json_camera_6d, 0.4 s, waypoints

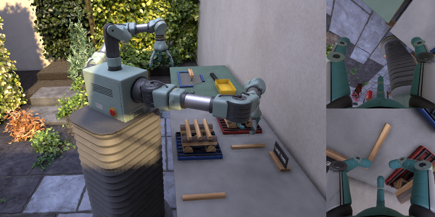R 436 110 1241, 4 89 46, -5 -46 89, 43, tips 0 -32 134, 25 14 132, -25 14 131. L -15 -303 1616, 3 89 46, 91 16 -37, 142, tips 0 82 147, 71 -41 147, -71 -41 147. Base. Camera 1624, -4 -89 -46
{"right": {"position": [0.436, 0.110, 1.241], "rotation": [-0.998, 0.053, -0.024, -0.046, -0.458, 0.888], "gripper": 0.043, "thumb": [0.000, -0.032, 0.134], "index": [0.025, 0.014, 0.132], "middle": [-0.025, 0.014, 0.131]}, "left": {"position": [-0.015, -0.303, 1.616], "rotation": [0.405, -0.430, 0.807, 0.914, 0.159, -0.374], "gripper": 0.142, "thumb": [0.000, 0.082, 0.147], "index": [0.071, -0.041, 0.147], "middle": [-0.071, -0.041, 0.147]}, "base": [0.000, 0.000, 0.000]}

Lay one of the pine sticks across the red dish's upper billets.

{"right": {"position": [0.436, 0.144, 1.237], "rotation": [-0.998, 0.055, -0.028, -0.050, -0.458, 0.888], "gripper": 0.048, "thumb": [0.000, -0.032, 0.133], "index": [0.027, 0.016, 0.133], "middle": [-0.028, 0.016, 0.132]}, "left": {"position": [-0.014, -0.303, 1.616], "rotation": [0.405, -0.430, 0.807, 0.914, 0.159, -0.374], "gripper": 0.142, "thumb": [0.000, 0.082, 0.147], "index": [0.071, -0.041, 0.147], "middle": [-0.071, -0.041, 0.147]}, "base": [0.000, 0.000, 0.000]}
